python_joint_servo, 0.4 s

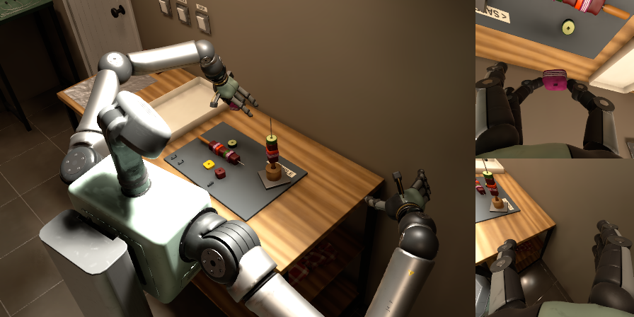R joints -19 63 50 117 -64 11 142, 528 -426 317, 77 48 -42, 62 -72 33, 126, tips 0 -75 145, 23 74 147, 0 74 147, -23 74 147. L joints 114 33 -120 74 -61 9 45, 737 276 218, 39 -1 -92, -3 100 -3, 35, tips 0 28 145, 23 -80 144, 0 -25 146, -23 -78 145. Torso joints 751. Base. Camera -375 -690 1249, 56 50 -66, 60 -80 -9
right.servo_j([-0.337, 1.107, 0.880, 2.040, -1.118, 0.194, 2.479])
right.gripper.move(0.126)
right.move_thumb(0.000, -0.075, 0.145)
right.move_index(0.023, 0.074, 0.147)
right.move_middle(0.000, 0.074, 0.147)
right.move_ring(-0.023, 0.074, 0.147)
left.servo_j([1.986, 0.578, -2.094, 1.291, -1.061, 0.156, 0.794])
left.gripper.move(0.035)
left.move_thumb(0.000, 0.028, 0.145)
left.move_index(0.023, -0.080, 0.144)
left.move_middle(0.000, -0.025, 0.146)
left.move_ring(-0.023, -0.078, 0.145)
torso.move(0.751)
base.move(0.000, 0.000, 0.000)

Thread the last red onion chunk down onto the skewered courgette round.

right.servo_j([-0.337, 1.107, 0.880, 2.040, -1.118, 0.194, 2.480])
left.servo_j([2.074, 0.573, -2.047, 1.383, -1.088, 0.250, 0.623])
left.gripper.move(0.020)
left.move_thumb(0.000, 0.022, 0.144)
left.move_index(0.023, -0.078, 0.145)
left.move_middle(0.000, -0.016, 0.143)
